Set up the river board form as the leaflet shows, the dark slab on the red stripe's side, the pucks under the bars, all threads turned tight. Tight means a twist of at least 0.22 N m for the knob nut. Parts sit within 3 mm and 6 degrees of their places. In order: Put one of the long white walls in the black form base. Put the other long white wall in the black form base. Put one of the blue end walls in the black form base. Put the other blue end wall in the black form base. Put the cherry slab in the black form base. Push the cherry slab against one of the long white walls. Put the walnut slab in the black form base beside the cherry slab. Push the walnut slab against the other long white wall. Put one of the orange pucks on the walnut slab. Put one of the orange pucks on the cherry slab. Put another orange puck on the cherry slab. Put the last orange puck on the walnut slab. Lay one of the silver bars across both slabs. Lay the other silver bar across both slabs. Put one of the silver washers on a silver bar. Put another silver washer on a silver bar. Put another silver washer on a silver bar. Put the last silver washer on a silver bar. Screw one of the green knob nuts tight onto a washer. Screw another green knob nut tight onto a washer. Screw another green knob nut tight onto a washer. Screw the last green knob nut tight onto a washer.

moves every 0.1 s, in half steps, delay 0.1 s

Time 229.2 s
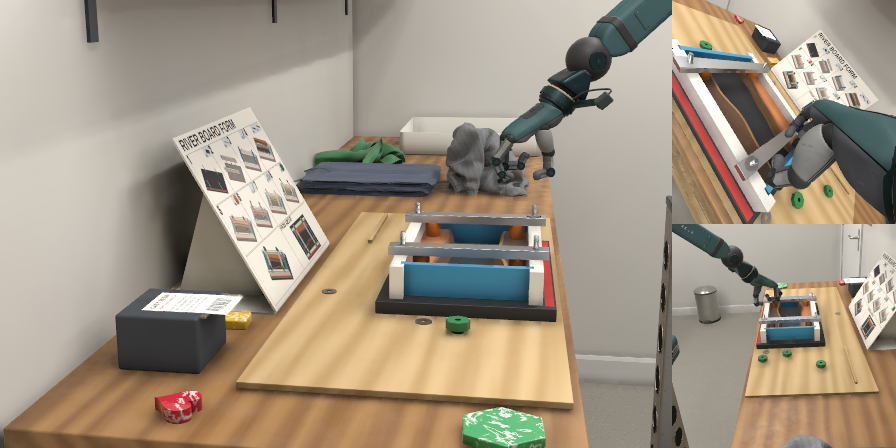C513 R581579656498600498401498484020t517523606i517571608m506543575e682479679

R535540610503524499500
R524568578503516499500
R513588545502508501500
R504590523502504501500
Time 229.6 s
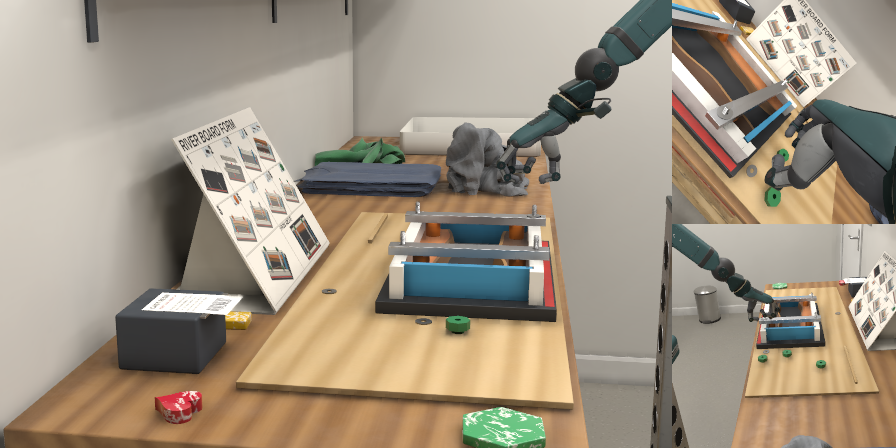C513 R588587677498600499400498501020t517523606i517572608m506543575e685478681

R503578510
R502564505
R501552503
R499530502
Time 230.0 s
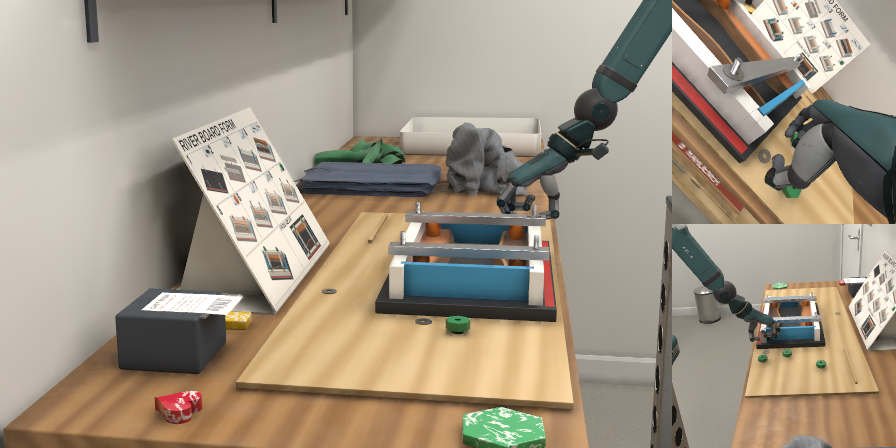C513 R588604679498600500400498502020t517522606i517572608m506543575e670481681

hold
hold
hold
R500518500
